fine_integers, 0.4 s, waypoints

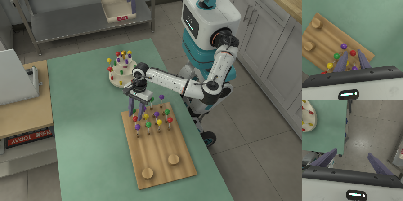R 370 -420 232, 0 0 -100, 0 -100 0, 128. L 548 350 123, 19 18 -97, 68 -74 0, 40. Base. Camera 676 1048 1148, -18 -59 -79, -96 29 0
37021,-42012,23155,-31412,5,1,12800,54839,34985,12318,-28186,-10951,-3740,4008,0,0,0

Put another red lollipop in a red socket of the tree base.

37013,-42018,23184,-31413,6,2,12800,54854,34963,9666,-28188,-10956,-3744,4008,-1,2,-1
